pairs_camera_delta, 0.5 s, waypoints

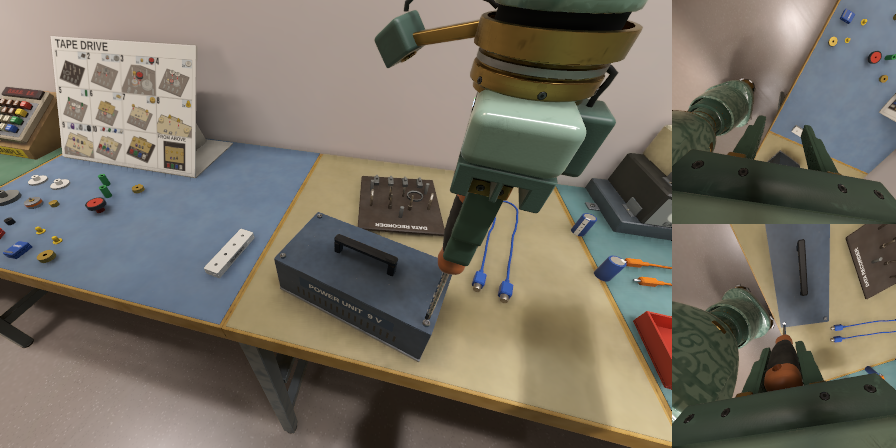R 109 8 247, 0 73 68, 41 -62 67, 33. L -360 -65 262, 0 73 68, 0 -68 73, 50. Base. Head 0 43. Camera 1256, 0 -73 -68

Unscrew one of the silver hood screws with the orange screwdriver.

R: position x=+1 y=-1 z=+1 rotation rx=-0.1 ry=+45.9 rz=+43.0 grip=-32 | L: position x=+0 y=+0 z=+0 | base forward=+0 left=+0 turn_left=+0.0
